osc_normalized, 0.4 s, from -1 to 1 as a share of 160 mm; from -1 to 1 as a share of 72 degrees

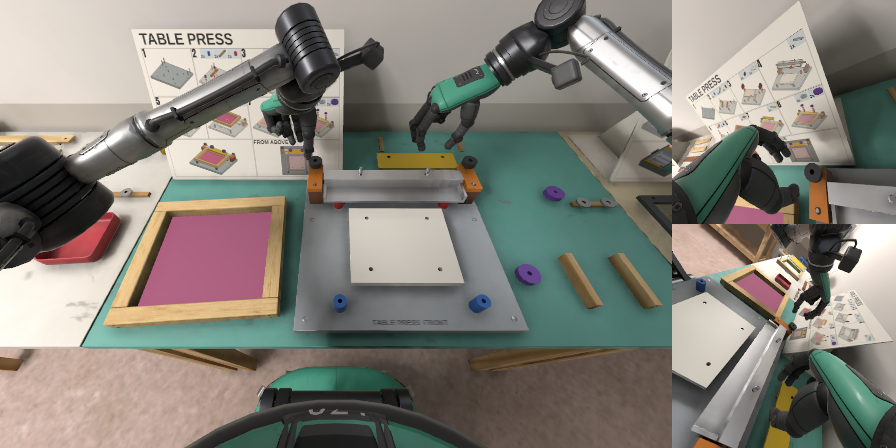R 557 -198 133, 1 1 -100, 5 100 1, 39, tips 15 20 124, 23 74 125, 6 74 125, -10 40 66, -21 39 59. L 549 68 134, -1 0 -100, -87 -49 0, 39, tips 15 -20 124, 24 -74 125, 7 -74 125, -9 -40 66, -22 -39 59. Base. Head 0 46. Camera 144 0 441, 57 0 -82, 0 -100 0

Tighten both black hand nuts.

[0.005, -0.385, 0.006, -0.004, 0.000, 0.363, 0.18, 0.000, 0.000, 0.000, 0.000, 0.000, 0.000, 0.000, 0.000, 0.000, 0.000, 0.000, 0.000, 0.000, 0.000, 0.000, 0.032, -0.123, -0.083, -0.005, -0.005, 0.114, 0.19, 0.000, 0.000, 0.000, 0.000, 0.000, 0.000, 0.000, 0.000, 0.000, 0.000, 0.000, 0.000, 0.000, 0.000, 0.000, 0.000, 0.000, 0.000, 0.000, 0.000]
